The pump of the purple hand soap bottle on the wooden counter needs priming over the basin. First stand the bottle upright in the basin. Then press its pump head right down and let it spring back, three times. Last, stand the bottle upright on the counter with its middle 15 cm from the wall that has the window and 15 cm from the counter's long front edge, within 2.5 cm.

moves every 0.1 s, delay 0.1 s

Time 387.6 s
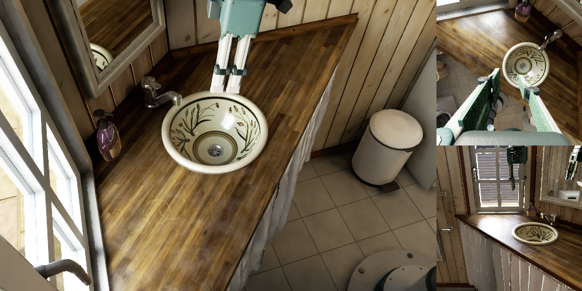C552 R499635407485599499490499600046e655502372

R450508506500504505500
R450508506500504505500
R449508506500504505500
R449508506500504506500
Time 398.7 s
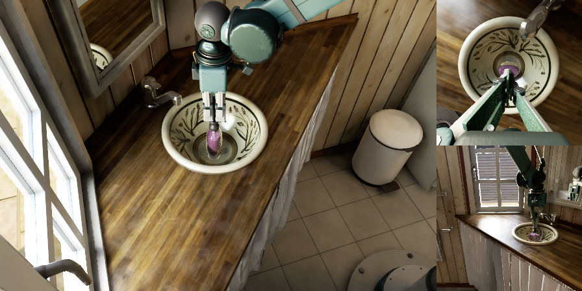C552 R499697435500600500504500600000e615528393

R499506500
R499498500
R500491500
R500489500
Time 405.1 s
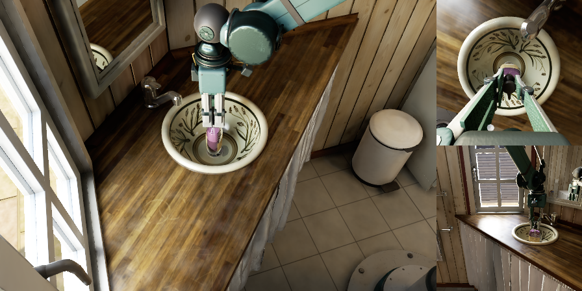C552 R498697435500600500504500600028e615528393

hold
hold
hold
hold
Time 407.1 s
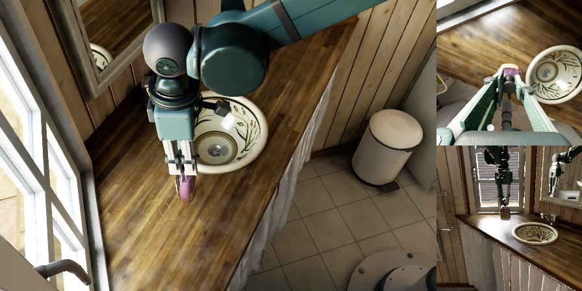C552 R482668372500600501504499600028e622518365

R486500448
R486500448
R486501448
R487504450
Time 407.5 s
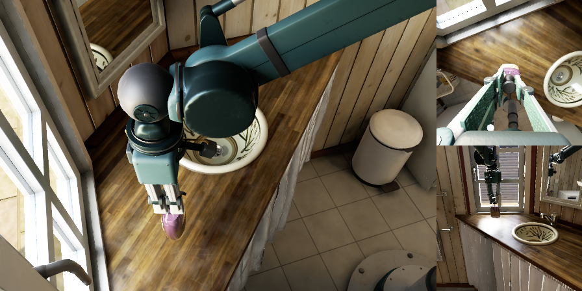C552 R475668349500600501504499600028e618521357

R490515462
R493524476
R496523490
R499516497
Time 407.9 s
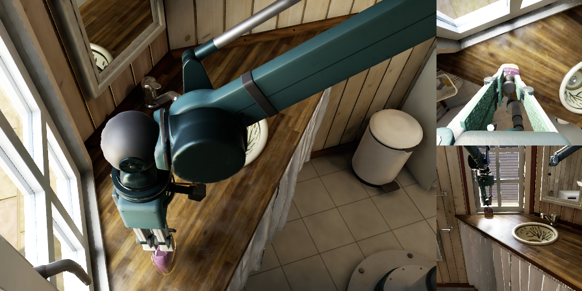C552 R471676334500600501504499600028e612526350

R500510500
R500505500
hold
hold
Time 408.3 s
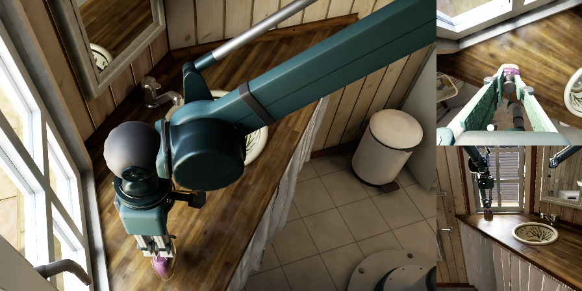C552 R471680333500600500504500600028e609528349

R500502501500500500529
hold
hold
hold
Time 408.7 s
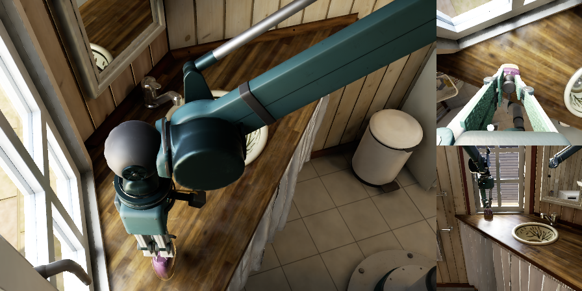C552 R471680334500600500504500600036e610528349

hold
hold
R500494500
R500483500
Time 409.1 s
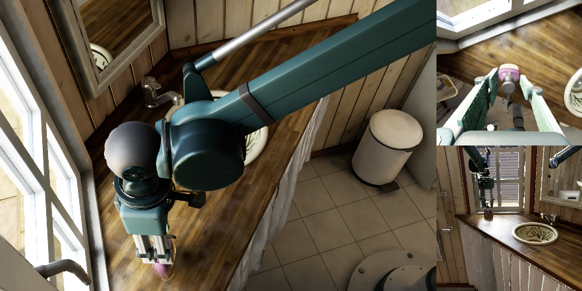C552 R471680334500600500504500600058e609528349

R501472500
R501464500
R502459500500500500527
R505459501
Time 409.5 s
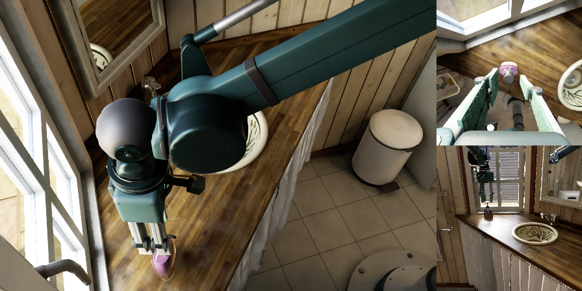C552 R471666334500600500504500600058e614524350

R510462503
R516466506
R518472507
R517479506
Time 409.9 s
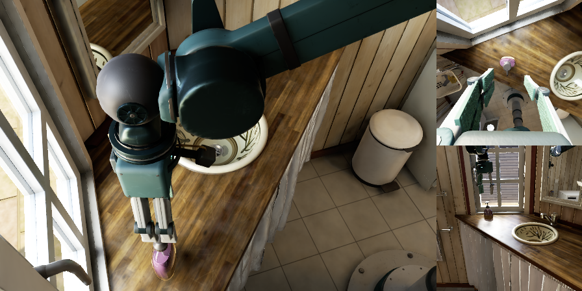C552 R477650335500600500504500600084e624517351

R511488504
R505495502
hold
hold
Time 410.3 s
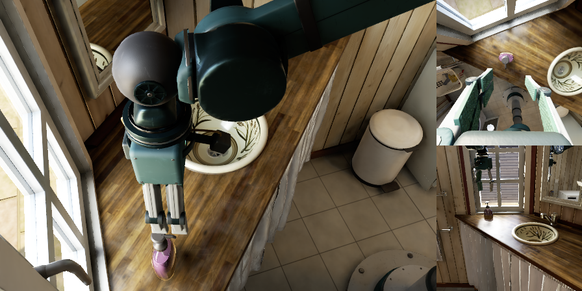C552 R481645337499600500504500600085e630513352

hold
hold
hold
hold
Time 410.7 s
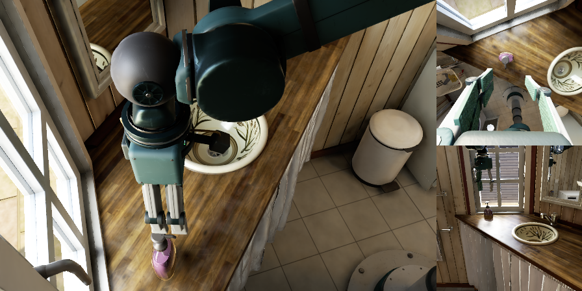C552 R481645337500600500504500600085e630513352

hold
hold
hold
hold
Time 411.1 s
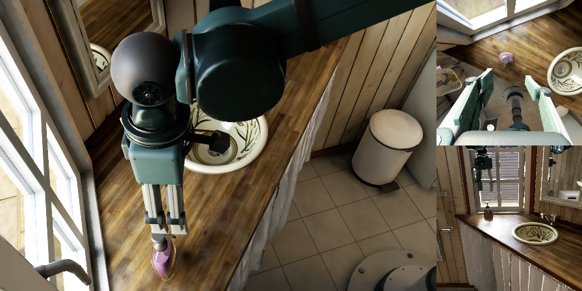C552 R481645337500600500504500600085e630513352

hold
hold
hold
hold
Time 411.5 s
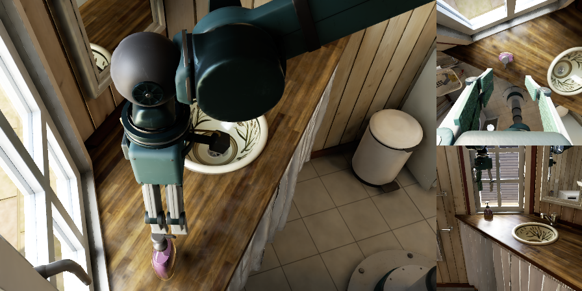C552 R481645337500600500504500600085e630513352

hold
hold
hold
hold
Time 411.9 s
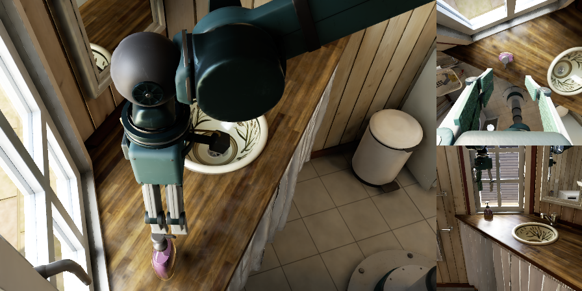C552 R481645337500600500504500600085e630513352

done
